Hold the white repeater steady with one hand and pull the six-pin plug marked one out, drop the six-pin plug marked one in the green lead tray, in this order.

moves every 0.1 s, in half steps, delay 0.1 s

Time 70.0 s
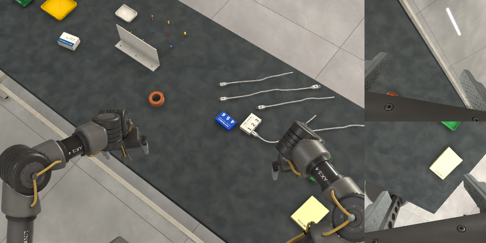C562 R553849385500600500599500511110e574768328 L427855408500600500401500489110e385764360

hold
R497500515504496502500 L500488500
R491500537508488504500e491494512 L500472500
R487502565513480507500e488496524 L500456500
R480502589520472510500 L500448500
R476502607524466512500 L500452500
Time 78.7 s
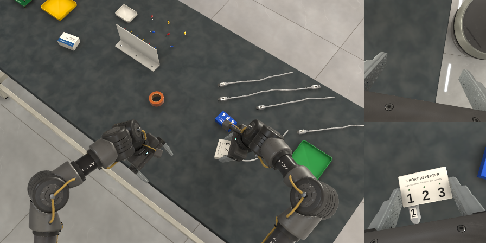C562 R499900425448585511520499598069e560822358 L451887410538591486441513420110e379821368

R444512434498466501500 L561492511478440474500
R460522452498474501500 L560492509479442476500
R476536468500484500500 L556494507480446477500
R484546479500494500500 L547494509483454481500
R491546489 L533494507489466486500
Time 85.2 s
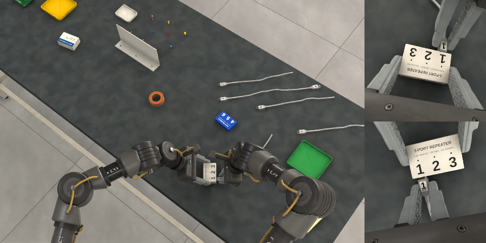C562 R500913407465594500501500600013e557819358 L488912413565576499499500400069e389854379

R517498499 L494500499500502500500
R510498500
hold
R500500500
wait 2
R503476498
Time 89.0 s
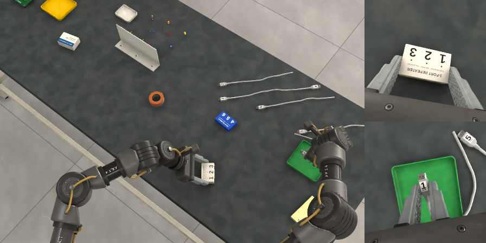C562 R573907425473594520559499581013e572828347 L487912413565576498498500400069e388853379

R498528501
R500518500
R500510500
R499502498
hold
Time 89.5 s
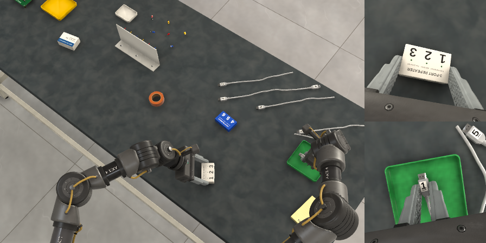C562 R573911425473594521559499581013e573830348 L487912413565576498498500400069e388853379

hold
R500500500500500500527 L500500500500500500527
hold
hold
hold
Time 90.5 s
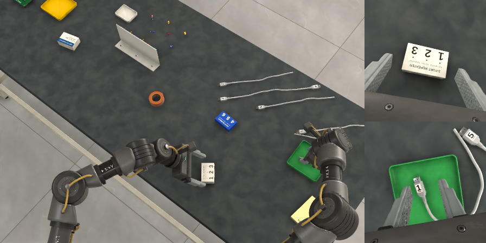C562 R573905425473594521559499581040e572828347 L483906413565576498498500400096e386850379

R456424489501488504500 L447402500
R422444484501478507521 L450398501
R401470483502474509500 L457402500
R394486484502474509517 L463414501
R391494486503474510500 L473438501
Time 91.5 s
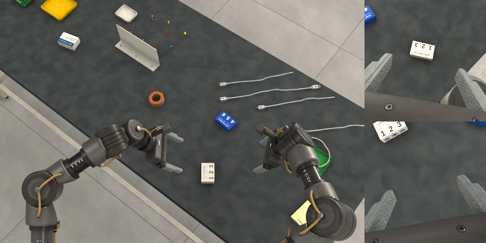C562 R528890417456589510525501597094e568818343 L467873413565576498498500400096e373829373

R389498484503474510500
R395502485502474509506
R412520487502478509500
R434540490501486507500
R466546496501492504500
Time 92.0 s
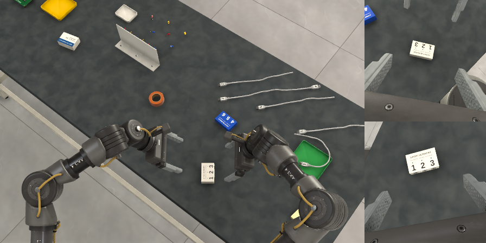C562 R503892413448586502504500600110e564818349 L467874413565576498498500400096e373829373

R489538499
R497520500
hold
R500500500 L500500500
hold
hold
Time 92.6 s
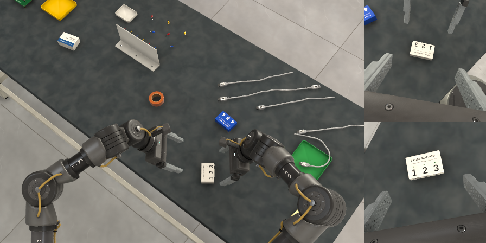C562 R500898412447585501502500600110e564822352 L467874413565576498498500400096e373829373

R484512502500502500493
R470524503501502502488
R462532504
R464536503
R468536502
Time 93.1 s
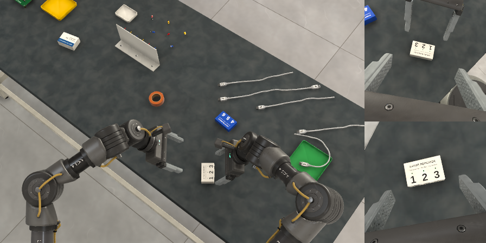C562 R495903413447585502503500600098e563824355 L467874413565576498498500400096e373829373

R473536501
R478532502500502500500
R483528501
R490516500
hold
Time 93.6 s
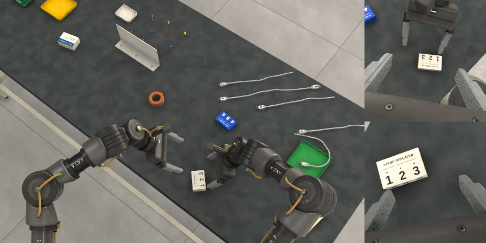C562 R489911413447585502504500600098e560827361 L467874413565576498498500400096e373829373

hold
hold
R502484493500498500500
R502470486500494500500
R486464473500488500500
R469468460500484500500
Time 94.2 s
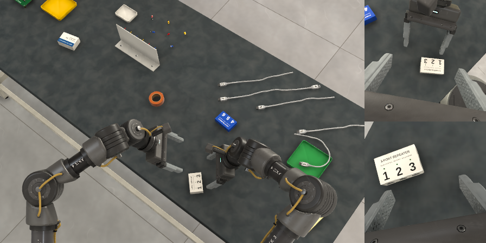C562 R489908411447585500501500600098e560825359 L467874413565576498498500400096e373829373

R462484464502486499500
R464500473499490498500
R469518483500494500500
R474528492
R480530497
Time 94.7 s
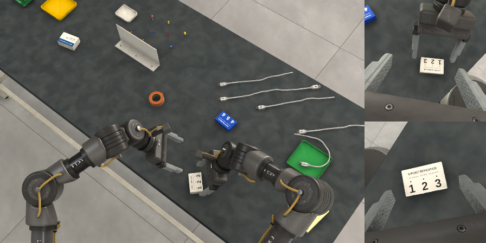C562 R480908404447585496491500600098e557823362 L467874413565576498498500400096e373829373

R484524499
R492514499
hold
hold
R500500500500500500460
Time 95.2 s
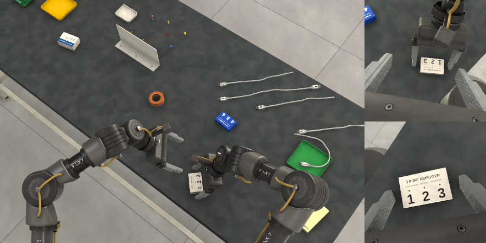C562 R477912404447585496491499600098e555825364 L467874413565576498498500400096e373829373

R500500500500500500460
R500500500500500500460
R500500500500500500460
R500500500500500500490
R500500500500500500490
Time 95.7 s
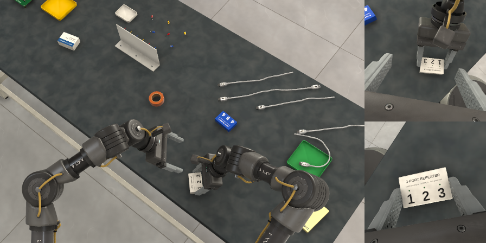C562 R477912404447585496491499600069e555825364 L467874413565576498498500400096e373829373

R500500500500500500490
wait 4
R505480506
R514458515
R528444529500506500500
R541446544499512498500
R556460563500522500500
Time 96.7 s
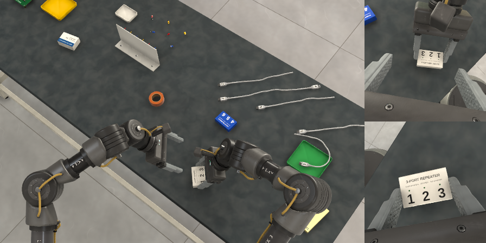C562 R481903408447585497494500600069e556822361 L467874413565576498498500400096e373829373

R568478574500532500500
R574494579500538500500 L500500500
R576498582500538500500
R576500582502538499500
R579500583502538499500
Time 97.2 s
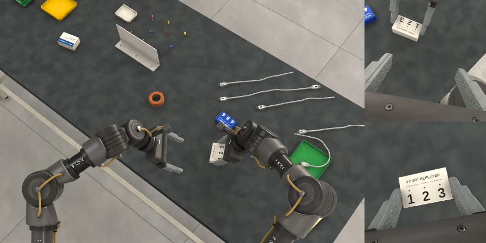C562 R499899428448585512523500597069e559823359 L467874413565576498498500400096e373829373

R578500581502538499500
R579500583500538500500
R576502582502538499500
R572506576502538499500
R558514562502532499500
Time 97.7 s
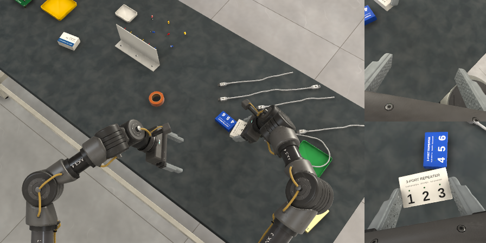C562 R519900450455585528554500584069e558827363 L467874413565576498498500400096e373829373

R541524544502524499500
R526538528502514499500
R515546516
R507544509
R502536503
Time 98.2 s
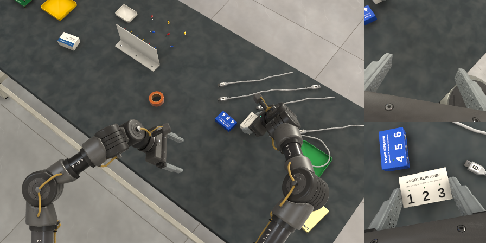C562 R528908459460585535566499575069e557834368 L467874413565576498498500400096e373829373

R500518500500500500500
R499506498
hold
hold
R499502498500500500526
hold
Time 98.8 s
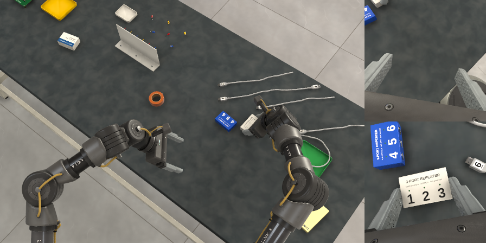C562 R528912459460585535566499575069e558837369 L467874413565576498498500400096e373829373

hold
R500498500
R502496499
R506482495
R511464489
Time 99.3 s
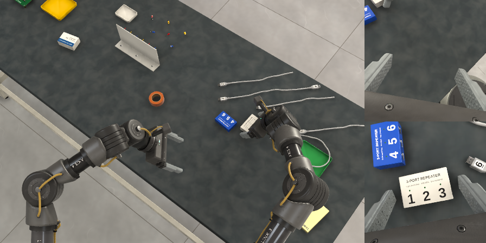C562 R528912459460585535566499575095e558837369 L467874413565576498498500400096e373829373

R518442481
R523428477
R526418475
R524414476
R524420479
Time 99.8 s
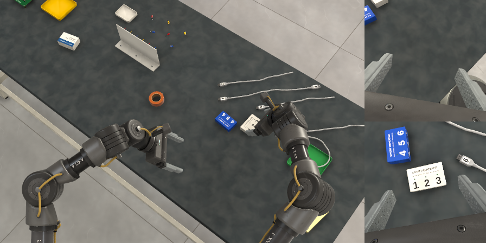C562 R533897454460585536566499575095e560829363 L467874413565576498498500400096e373829373

R519432483
R515450486
R508468491
R505484496
hold
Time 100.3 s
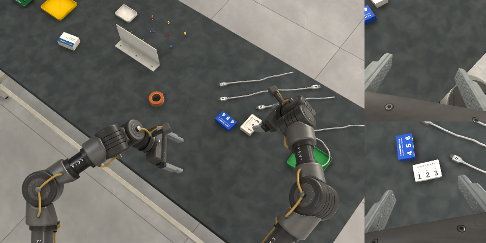C562 R538881450460585535566499575095e559821357 L467874413565576498498500400096e373829373

hold
hold
hold
hold
hold
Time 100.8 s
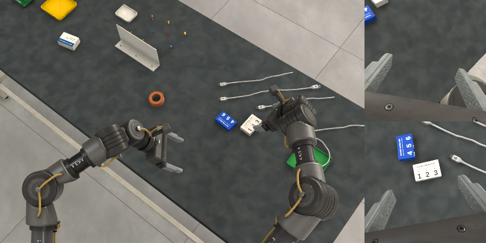C562 R538881450460585535566499575095e559821357 L467874413565576498498500400096e373829373

hold
hold
hold
hold
hold
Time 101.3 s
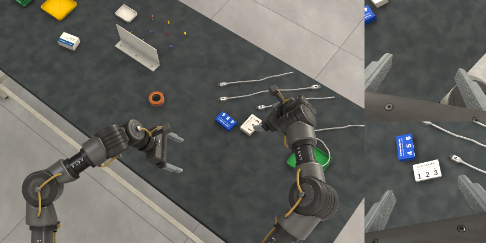C562 R538881450460585535566499575095e559821357 L467874413565576498498500400096e373829373

done
